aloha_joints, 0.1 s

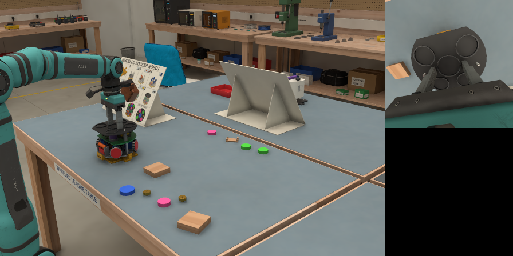R joints -31 -6 109 0 77 27, 511 270 135, 0 0 -100, -7 100 0, 63. Base. Camera -100 -1189 670, 52 78 -34, 82 -56 -4
[-0.541, -0.113, 1.903, 0.000, 1.350, 0.471, 0.57, 0.000, 0.000, 0.000]

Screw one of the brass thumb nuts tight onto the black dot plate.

[-0.542, -0.115, 1.887, 0.000, 1.369, 0.468, 0.63, 0.000, 0.000, 0.000]
